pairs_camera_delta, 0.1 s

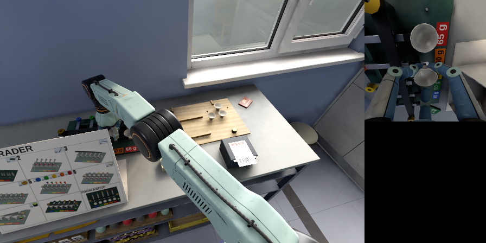R -311 59 794, -3 72 69, -36 64 -68, 13, tips 0 -15 146, 12 7 146, -13 8 146. Base. Head -15 48. Camera 704, 0 -67 -74

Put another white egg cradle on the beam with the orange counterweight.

position x=+0 y=+4 z=+5 grip=-13 thumb thumb_x=+0 thumb_y=+4 thumb_z=-1 index index_x=-6 index_y=-3 index_z=-3 middle middle_x=+6 middle_y=-2 middle_z=-3
